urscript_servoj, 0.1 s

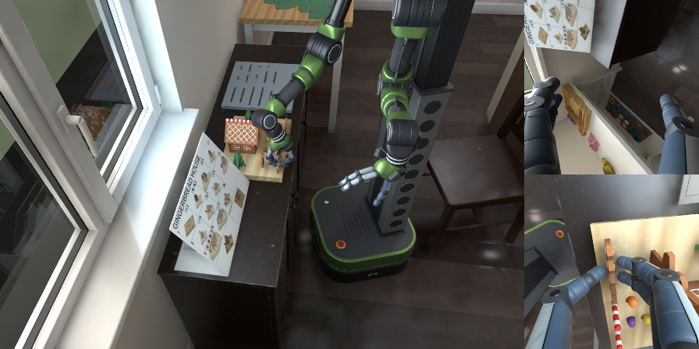R joints -34 21 52 26 -95 50, 435 61 855, 9 -6 -99, 94 -31 11, 14, tips 0 -16 145, 12 15 146, -12 15 147. L joints 71 -24 137 0 -105 -71, 250 449 1090, 68 10 -73, -74 8 -67, 126, tips 0 75 145, 12 -74 147, -12 -74 147. Torso joints 819. Base. Camera 631 1220 2161, -7 -65 -76, -98 17 -5
servoj([-0.5976, 0.3617, 0.9039, 0.4452, -1.6592, 0.8750]) # right
rq_move(227) # right
set_thumb([0.000, -0.016, 0.145]) # right
set_index([0.012, 0.015, 0.146]) # right
set_middle([-0.012, 0.015, 0.147]) # right
servoj([1.2382, -0.4190, 2.3902, 0.0010, -1.8346, -1.2378]) # left
rq_move(0) # left
set_thumb([0.000, 0.075, 0.145]) # left
set_index([0.012, -0.074, 0.147]) # left
set_middle([-0.012, -0.074, 0.147]) # left
set_torso([0.819])
set_base([0.000, 0.000, 0.0000])

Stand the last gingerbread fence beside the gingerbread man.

servoj([-0.5980, 0.3612, 0.9051, 0.4449, -1.6592, 0.8756]) # right
rq_move(222) # right
set_thumb([0.000, -0.017, 0.146]) # right
set_index([0.012, 0.017, 0.146]) # right
set_middle([-0.012, 0.016, 0.147]) # right
set_base([0.000, 0.000, 0.0005])
